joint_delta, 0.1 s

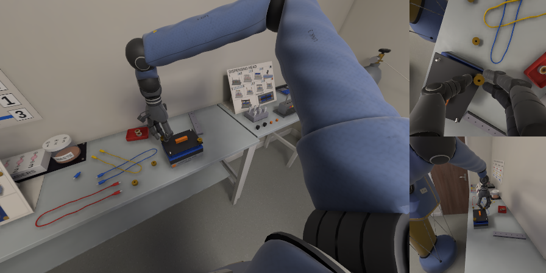R joints 116 26 -113 111 -72 18 145, 702 -63 121, 0 0 -100, 88 48 0, 21, tips 0 -23 177, 15 20 177, -15 21 178. Torso joints 618. Base. Camera 134 -37 591, 69 -29 -66, -39 -92 0

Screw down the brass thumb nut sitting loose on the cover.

R511497483500517507266503t500500500i500502501m500502500 T502 B500500500
